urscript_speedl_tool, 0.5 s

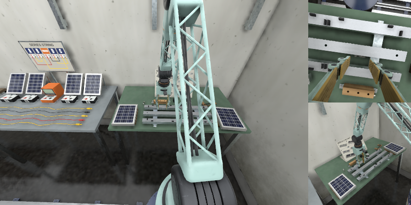R 77 701 773, 0 100 0, -100 0 2, 69. Base. Camera 1605, 0 64 76, 100 0 0

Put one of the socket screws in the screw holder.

speedl(in_tool([0.000, 0.001, 0.073, 0.01, -0.01, 0.00]), a=5)
rq_move(173)
set_base([0.000, 0.000, 0.000])
